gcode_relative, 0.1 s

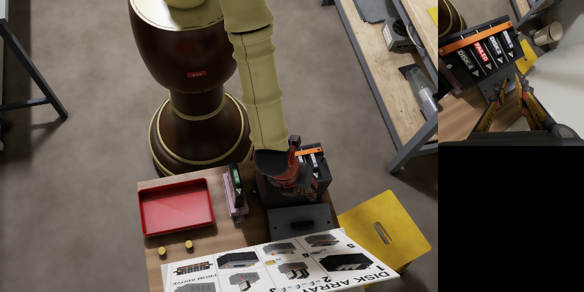R 653 241 210, 2 41 -91, 36 85 39, 22. Base. Camera 978 -26 1260, -42 5 -90, 15 99 -2

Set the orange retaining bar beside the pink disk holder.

G91 G1 X-8.9 Y-0.1 Z7.1 A-2.6 B-2.8 C8.7 S22.1
